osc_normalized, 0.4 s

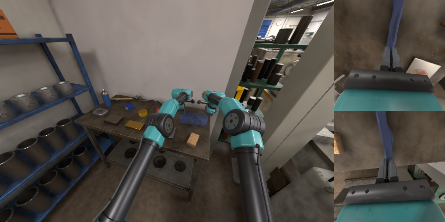R 834 -184 109, 12 25 -96, 99 -6 11, 3. L 848 3 109, 10 -27 -96, -99 6 -12, 3. Camera 57 14 659, 81 13 -57, 16 -99 0

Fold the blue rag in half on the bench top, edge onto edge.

[0.003, -0.010, 0.106, 0.005, -0.124, -0.061, 0.98, 0.049, -0.004, 0.102, -0.007, -0.116, -0.050, 0.90]
